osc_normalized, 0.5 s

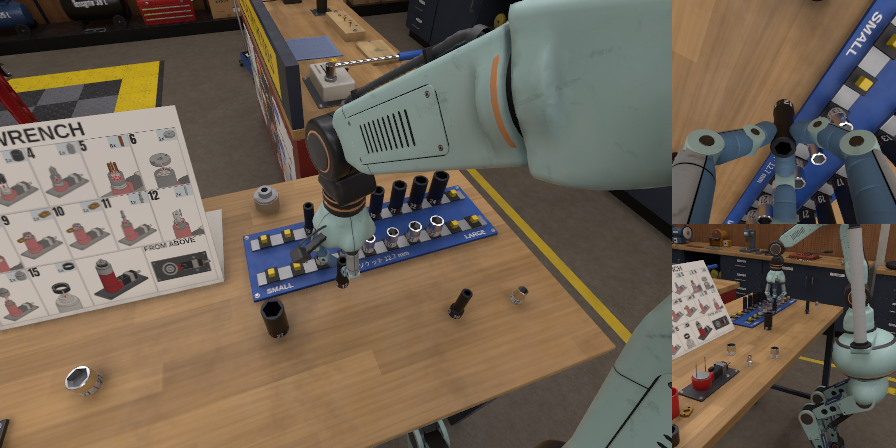R 351 73 96, 1 -1 -100, 100 -1 1, 14, tips 0 -16 145, 13 7 145, -12 8 145. Base. Camera 52 185 566, 62 -21 -75, -32 -95 0

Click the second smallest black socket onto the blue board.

[0.303, 0.333, 0.092, 0.004, -0.012, 0.513, 1.00, 0.000, 0.032, -0.024, -0.039, -0.024, -0.032, 0.036, -0.020, -0.031, 0.000, 0.000, 0.000]
